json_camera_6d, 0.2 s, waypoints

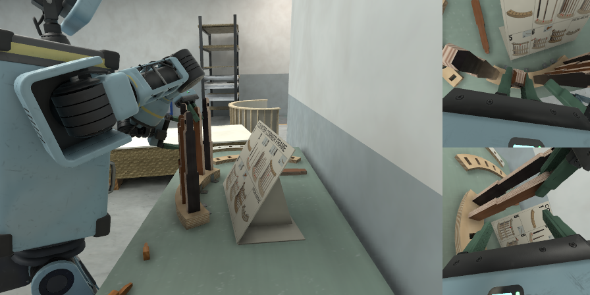R -148 -49 1097, 86 14 50, 35 -86 -36, 100. L -91 -117 1137, 53 84 -2, -43 25 -87, 18. Base. Camera 471, -2 -96 -27
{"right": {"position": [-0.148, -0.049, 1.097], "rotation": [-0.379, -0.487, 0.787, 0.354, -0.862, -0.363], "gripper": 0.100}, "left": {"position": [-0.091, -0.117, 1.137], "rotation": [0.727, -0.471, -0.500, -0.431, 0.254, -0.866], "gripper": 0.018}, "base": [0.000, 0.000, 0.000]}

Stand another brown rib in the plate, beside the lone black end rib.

{"right": {"position": [-0.147, -0.049, 1.098], "rotation": [-0.379, -0.486, 0.787, 0.354, -0.862, -0.363], "gripper": 0.100}, "left": {"position": [-0.091, -0.104, 1.141], "rotation": [0.729, -0.468, -0.499, -0.431, 0.252, -0.866], "gripper": 0.000}, "base": [0.000, 0.000, 0.000]}
